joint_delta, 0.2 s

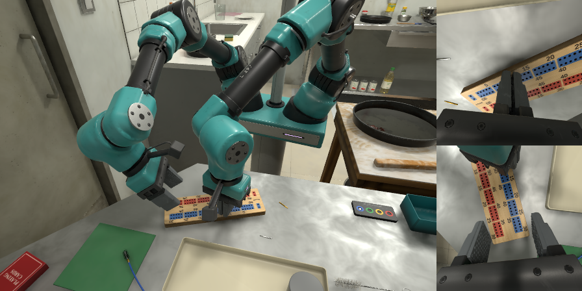R joints -10 59 57 14 77 -108, 741 -78 90, -24 51 -82, 90 43 1, 60. L joints -20 54 84 -24 52 30, 698 39 43, 0 0 -100, -12 -99 0, 2. Camera 1060 182 503, -74 -33 -58, -40 92 -1

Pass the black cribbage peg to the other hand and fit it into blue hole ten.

L500501500500499500499
